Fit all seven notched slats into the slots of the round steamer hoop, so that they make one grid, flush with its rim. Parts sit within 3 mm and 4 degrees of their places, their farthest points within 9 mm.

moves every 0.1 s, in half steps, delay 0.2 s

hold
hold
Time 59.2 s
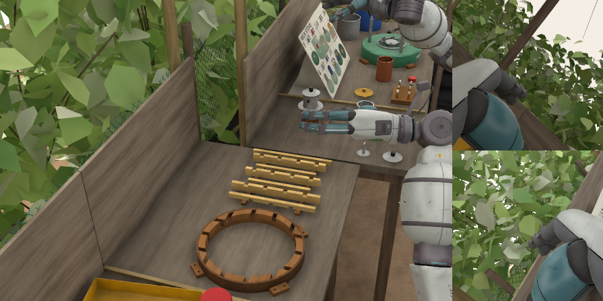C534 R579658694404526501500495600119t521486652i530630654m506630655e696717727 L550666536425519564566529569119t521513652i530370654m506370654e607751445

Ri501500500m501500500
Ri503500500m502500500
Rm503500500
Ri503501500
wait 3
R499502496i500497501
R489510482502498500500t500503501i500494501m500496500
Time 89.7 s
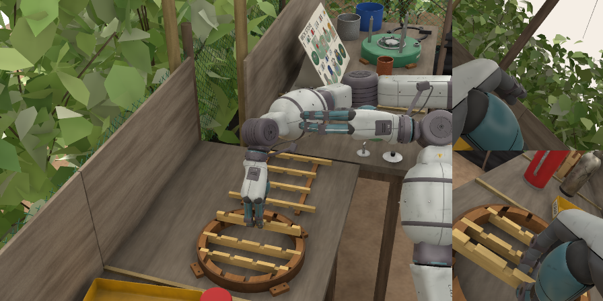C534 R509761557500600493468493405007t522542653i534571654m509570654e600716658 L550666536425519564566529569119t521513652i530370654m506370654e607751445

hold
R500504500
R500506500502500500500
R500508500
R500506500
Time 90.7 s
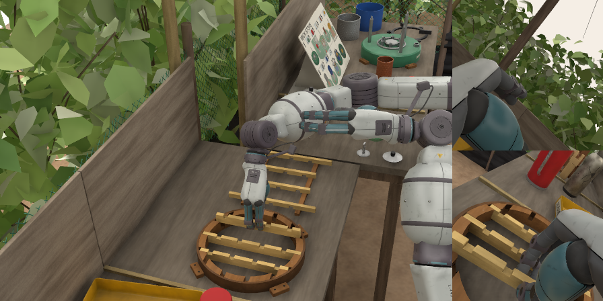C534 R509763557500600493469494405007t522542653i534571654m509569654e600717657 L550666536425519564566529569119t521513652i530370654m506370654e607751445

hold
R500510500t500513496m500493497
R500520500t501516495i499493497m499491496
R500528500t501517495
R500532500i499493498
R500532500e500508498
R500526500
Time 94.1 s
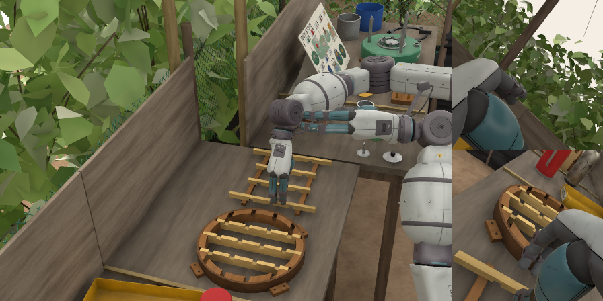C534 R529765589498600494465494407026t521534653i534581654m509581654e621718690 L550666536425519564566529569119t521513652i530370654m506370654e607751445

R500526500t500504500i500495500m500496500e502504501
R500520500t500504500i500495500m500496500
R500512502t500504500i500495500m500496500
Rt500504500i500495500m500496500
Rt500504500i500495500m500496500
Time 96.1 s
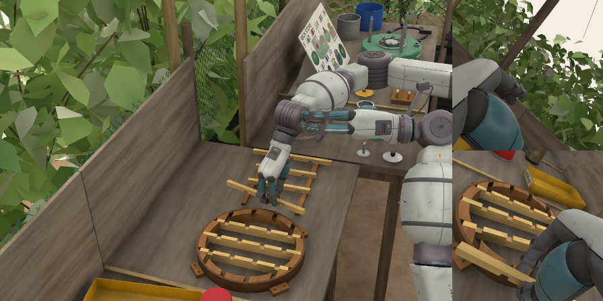C534 R521759577496600495430494429007t521544653i534571655m509572654e615710684 L550666536425519564566529569119t521513652i530370654m506370654e607751445

R469496456500536502500
R471498456500536500500e469488456
R471500456500536500500
R469500456500536502500
R469502456500536502500
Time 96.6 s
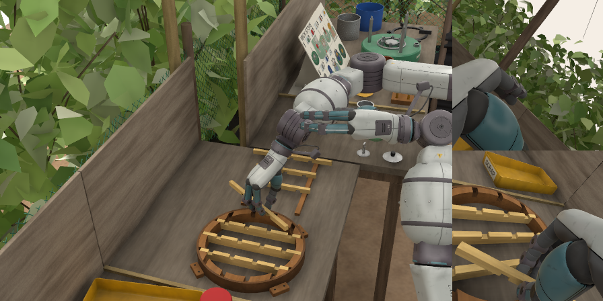C534 R513758566496600496410494456007t521544653i534571655m509572654e607707672 L550666536425519564566529569119t521513652i530370654m506370654e607751445

R471502456502536501500
R471502456502536501500e467490434
R471500456500536502500t502511497
R469500456500536500500
R469504456502536500500
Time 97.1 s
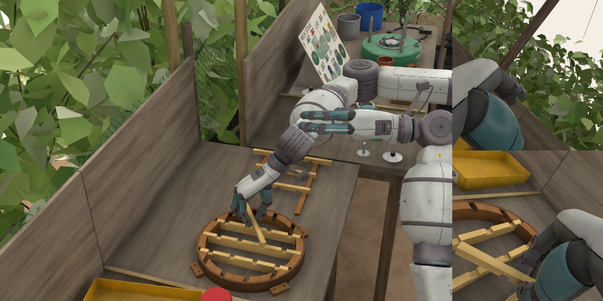C534 R504759554494600498401494488007t521544653i534571655m509572654e598706655 L550666536425519564566529569119t521513652i530370654m506370654e606751445

R469504456502536501500
R469504456502536501500
R471506458500534500500e479496413
R476510461500530500500
R480510470502526501500
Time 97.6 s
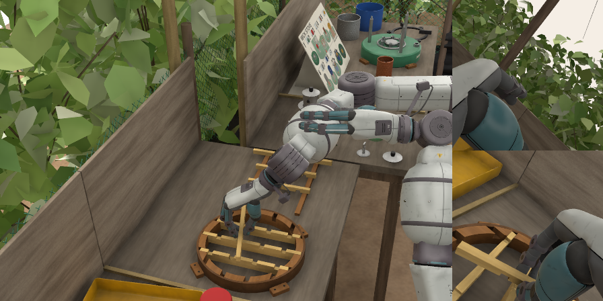C534 R496760542494600499403495522007t522544653i534571655m509572654e591707632 L550666536425519564566529569119t521513652i530370654m506370654e606751445

R487514481502518501500
R493514489500512502500
R497510497
hold
hold
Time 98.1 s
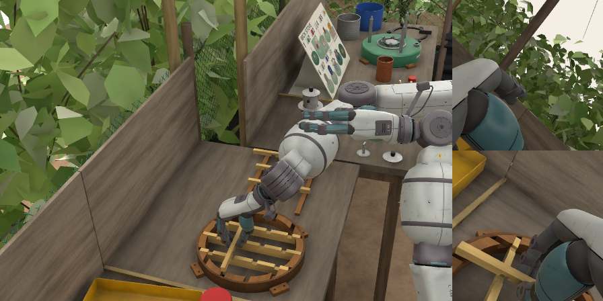C534 R492763538494600500407494537007t522544653i534571655m509572654e590708621 L550666536425519564566529569119t521513652i530370654m506370654e606751445

hold
R502502500502502500500
R504504499504504501500
R503504497504506501500
R501504496504504501500
hold
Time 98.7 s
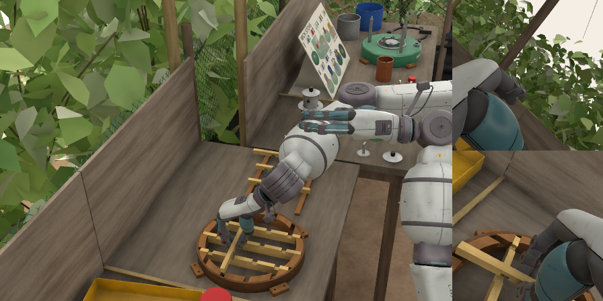C534 R493763538493600502408493538007t522544653i534571655m509572654e589708619 L550666536425519564566529569119t521513652i530370654m506370654e606751445

hold
R500500502
hold
hold
R502504500
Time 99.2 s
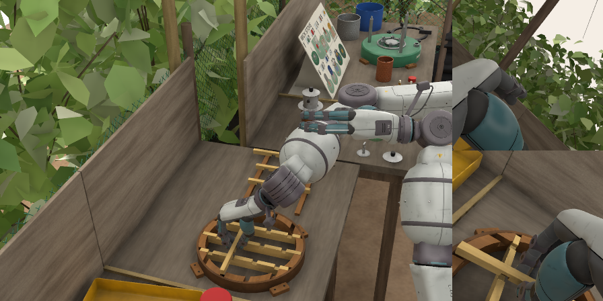C534 R493764537493600504408492539007t522544653i534571655m509572654e589708619 L550666536425519564566529569119t521513652i530370654m506370654e606751445

R502508501500502502500
R500512502
R500514500t503511497i499494498
hold
hold
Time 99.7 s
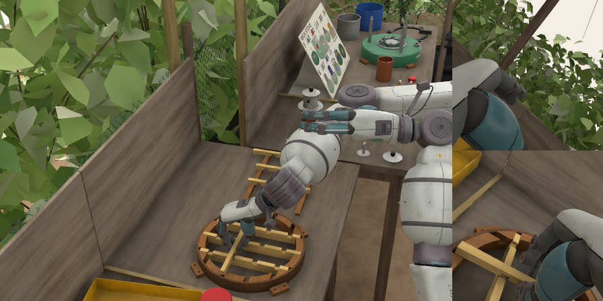C534 R493766538492600504409491540007t522544653i534571655m509572654e589709619 L550666536425519564566529569119t521513652i530370654m506370654e606751445

hold
R500512498t503513496i499493497m499494497
R500518498t503516495i498492497m499492497
R500522498i498492497e502504500
R500522498
R500518500
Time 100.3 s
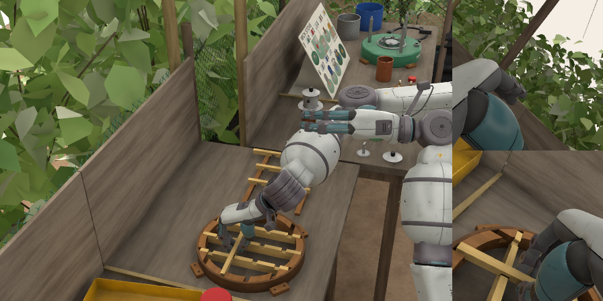C534 R493768537492600504409491540007t522544653i534570654m509572654e590710618 L550666536425519564566529569119t521513652i530370654m506370654e607751445

R500514500
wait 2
R500506500t503512496i499493498m500494497
R500502500t501504499i500498499m500498499
R500500498t500499500i500501500m499500500
R500494498m500501500
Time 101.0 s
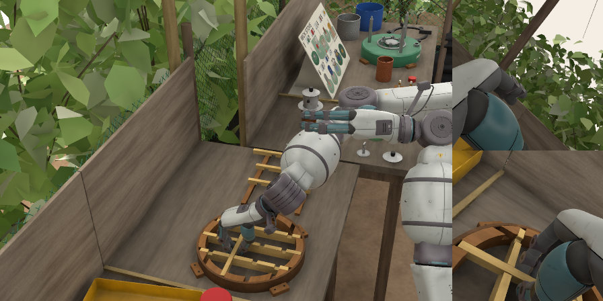C534 R493769537492600504409491540007t522544653i534571654m509572654e590710618 L550666536425519564566529569119t521513652i530370654m506370654e607751445

R500480500500498500500t500499500i500501500m500501500
R503464503500496500500i500501500m500501500
R512452522500486500500t500497500i500503500m500503500e503472547
R523452544500476500500t500493500i500508500m500507500e508470583
R533460568500470498500t500493500i500508500m500507500e520478617
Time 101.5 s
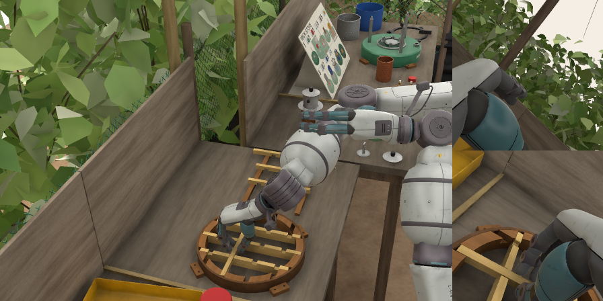C534 R493764538492600504408491537011t522542653i534573654m509574654e590707622 L550666536426519564566529569119t521513652i530370654m506370654e607751445

R543476584500466498500e530490633
R545484592498464499500e540496638
R547492593499464496500i500501500e550500636
R550496595499464496500e556502628
R549500593499464496500e563502623
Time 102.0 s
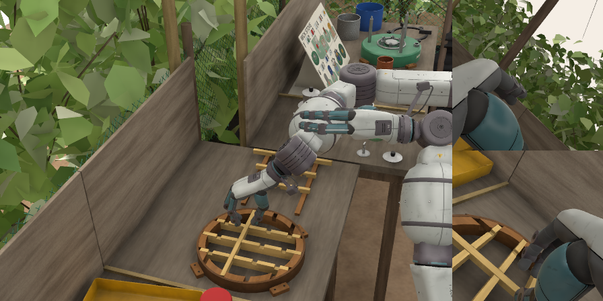C534 R504756558491600502401491508026t521535653i534581654m509581654e598704656 L550666536426519564567529569119t521513652i530370654m506370654e607751445

R547502593500462498500e567502613
R547502593500462498500e571502606
R548500595499464496500e576502601
R548500595499464496500e578502592
R547500593497464497500e578500584
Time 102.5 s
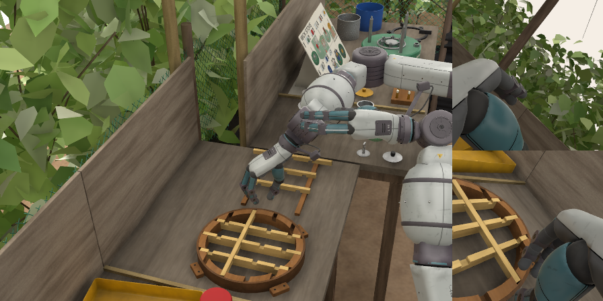C534 R517756582491600500404492474026t521535653i534581654m509581654e616704686 L550666536426519564567529569119t521513652i530370654m506370654e607751445

R547500593499464496500e578500576
R547502593500464498500e579500569
R547500593498464499500e579500563
R547502593499464496500
R546500594499464496500
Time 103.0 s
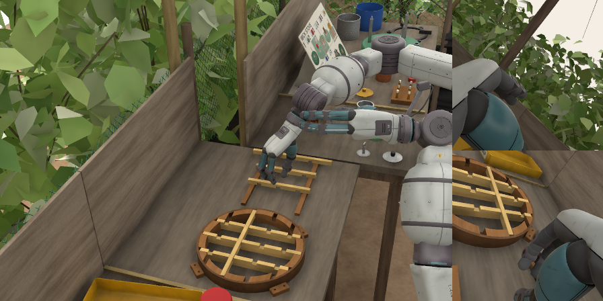C534 R530756607493600498418493444026t521535653i534581654m509581654e638704706 L550666536426519564567529569119t521513652i530370654m506370654e607751445

R546502594500462498500
R547502593500462498500e562508534
R547506593499464496500e557504529
R545512590499466496500e551508525
R538522579500468498500e539514517
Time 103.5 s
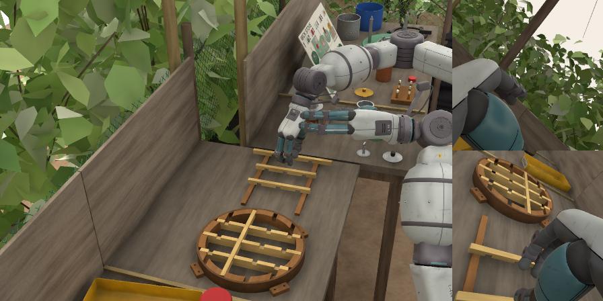C534 R543756632495600496441494419026t521535653i534581654m509581654e656706717 L550666536426519564567529569119t521513652i530370654m506370654e607751445

R530528563500472498500e525512510
R520532540501480498500
R509530520501486498500
R504518507
hold
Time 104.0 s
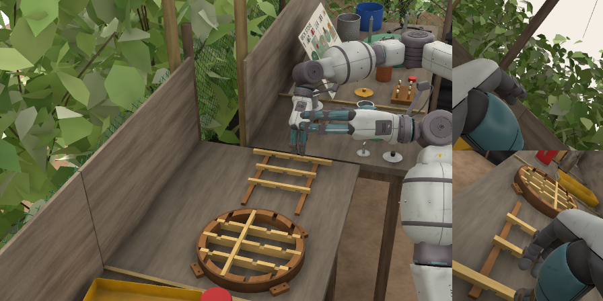C534 R552762649497600495463494407026t521535653i534581654m509581654e662710720 L550666536426519564567529569119t521513652i530370654m506370654e607751445

hold
hold
R498512500t500503500i500497500m500497500
R498524500500498500500t500504500i500496500m500495500
R498530500i500496500
R498528500t500503500i500495500m500495500
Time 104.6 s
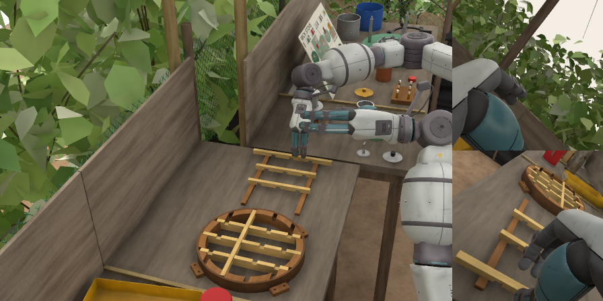C534 R552765649498600495464494407023t522536653i534580654m509580654e662711719 L550666536425519564566529569119t521513652i530370654m506370654e607751445

R500520500t500503500i500495500m500495500
R502512500t500503500i500495500m500495500
Rt500503500i500495500m500495500
R500502500t500503500i500495500m500495500
Rt500499500i500495500m501500500
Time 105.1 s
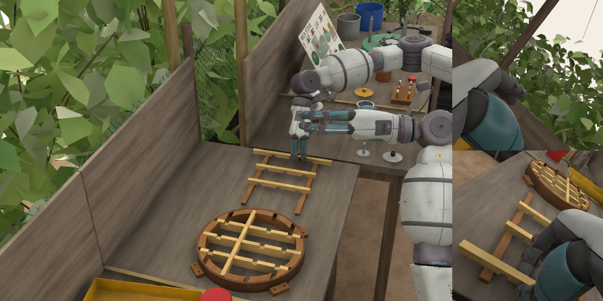C534 R552771649498600495465494406011t522541653i534573655m509572654e662713719 L550666536425519564566529569119t521513652i530370654m506370654e607751445

Rt500502499i499499499m500499499
Rt500507498i499498498m500497498
R500498502t501512497i499497498m499495498
R500486500t501512497i499495499
R499472496500502500500i499495499m499495498
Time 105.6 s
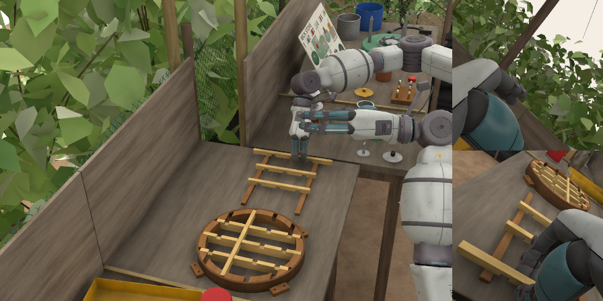C534 R552771649498600495465494406008t522541653i534570654m509570654e662713719 L550666536425519564566529569119t521513652i530370654m506370654e607751445

R493458481500512498500i499494498e496478501
R487452462500522498500m500494497
R476458436500530500500
R469474417500534500500
R467486407500536502500e456484480
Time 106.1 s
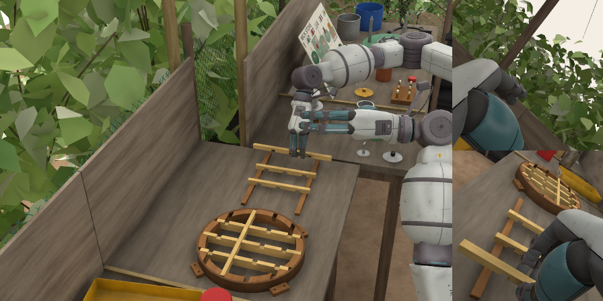C534 R550762644498600495455495411007t522542653i534570654m509570654e659709718 L550666536425519564566529569119t521513652i530370654m506370654e606751445

R466492403500536502500
R466496401499536502500
R466500403499536502500
R466500403500536502500e434490458
R464500402500536502500e426490448
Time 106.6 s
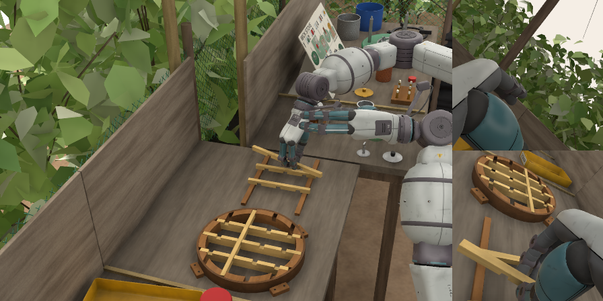C534 R540759618497600496428495431007t522542653i534570654m509570654e645706711 L550666536425519564566529569119t521513652i530370654m506370654e606751445

R464500402500536502500e424498442
R464500402500536502500e423502436
R464500402500536502500e420506427
R466502403500536502500e420506419
R466502403500536502500e423502414
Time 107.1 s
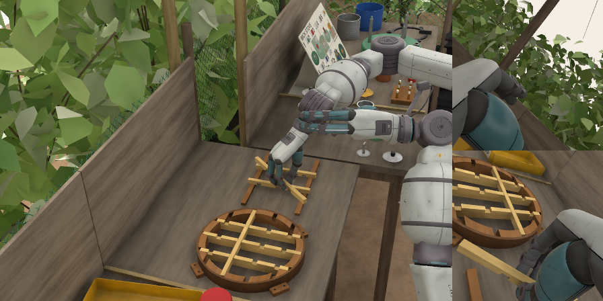C534 R530759592495600497409494459007t522542653i534570654m509570654e624705694 L550666536425519564566529569119t521513652i530370654m506370654e606751445

R466502401500536502500e423502403
R464500402500536502500e425502395
R464502402500536502500e430502389
R464502402502536501500e434500380
R466502401502536501500e441502374
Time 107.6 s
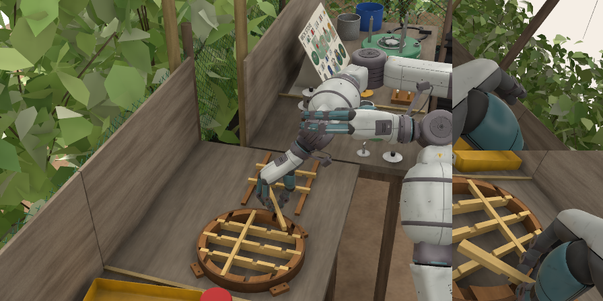C534 R521759566494600498401494492007t522542653i534570654m509570654e604705669 L550666536425519564566529569119t521513652i530370654m506370654e606751445

R466502401500536502500e448502371
R467506405500536502500e455502367
R469510417502532501500e466502377
R475512430502526501500
R485516454500518502500
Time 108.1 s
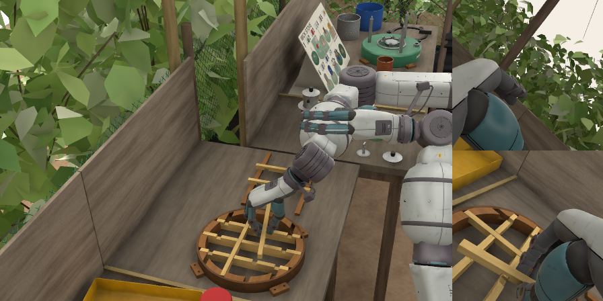C534 R511759541494600499403494525007t522542653i534570654m509570654e592706635 L550666536425519564566529569119t521513652i530370654m506370654e606751445

R492518475500512502500
R496512491
hold
hold
hold
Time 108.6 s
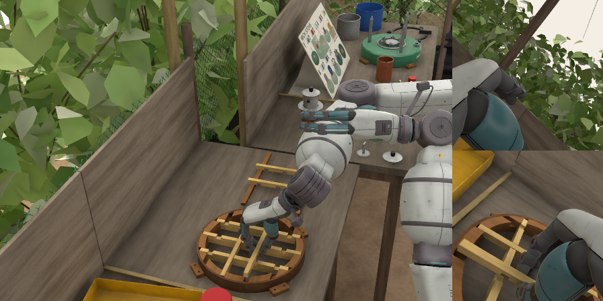C534 R508763532493600501407493537007t522542653i534570654m509570654e590708624 L550666536425519564566529569119t521513652i530370654m506370654e606751445

R500502498501498498500
R500506498503498497500
R500510498
R500512500
R500512500
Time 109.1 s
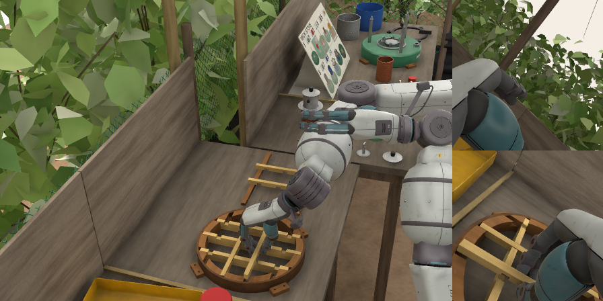C534 R508764531494600502407494535007t522542653i534570654m509570654e590708623 L550666536425519564566529569119t521513652i530370654m506370654e606751445

R500512500
R500508500
hold
hold
R500508502t501515495i499493498m499493497
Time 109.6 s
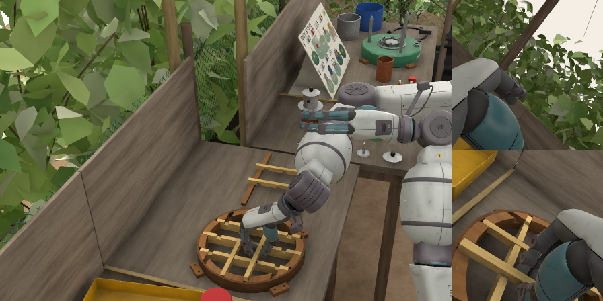C534 R508766531494600502407494536007t522542653i534570654m509570654e590710623 L550666536425519564566529569119t521513652i530370654m506370654e606751445

R500514502t501516495m499492497
R500520502
R500524502
R500518502
R500510502e500496498
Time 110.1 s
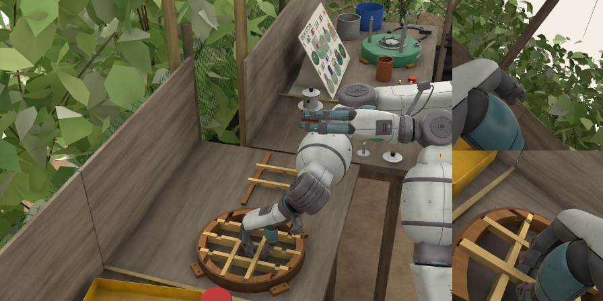C534 R508769532494600502407494536006t522543653i534570655m509570654e590712623 L550666536425519564566529569119t521513652i530370654m506370654e606751445

hold
hold
hold
hold
R500506500t501512497i498494498m500494497
R500502500t500504499i499498499m500498499
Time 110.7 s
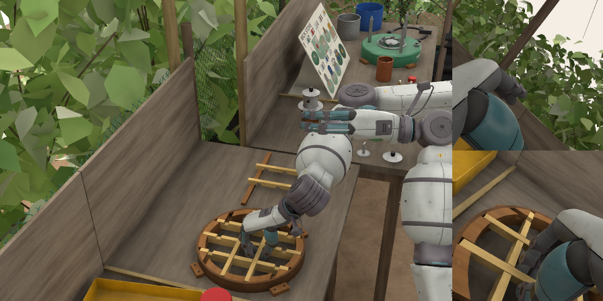C534 R508769532494600502407494536007t522543653i534570655m509570654e590711623 L550666536425519564566529569119t521513652i530370654m506370654e607751445

R500500502t500499500i500501500m500501500
R500494502
R500480502502498500500t500499500i500501500m500501500
R500466502500494500500i500501500
R505456513500484500500t500498500i500503500m500503500
R511456530500474498500t500494500i500508500m500508500
R516462550500468498500t500492500i500509500m500509500e515476585
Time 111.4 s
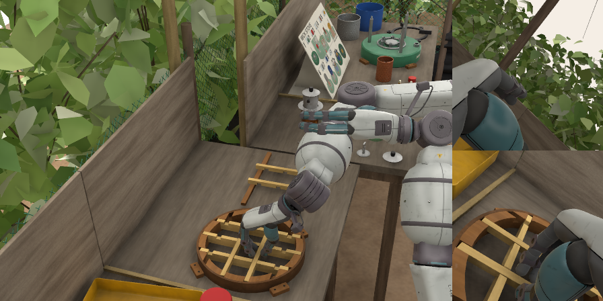C534 R508764532494600503406494532011t522541653i534572655m509572655e590708627 L550666536426519564566529569119t521513652i530370654m506370654e607751445

R521472563500464500500t500495500e523482602
R523484569498462500500t500498500e530492608
R523490570498462499500e536498606
R526494572500462498500e539502600
R526496572500462498500e545504598
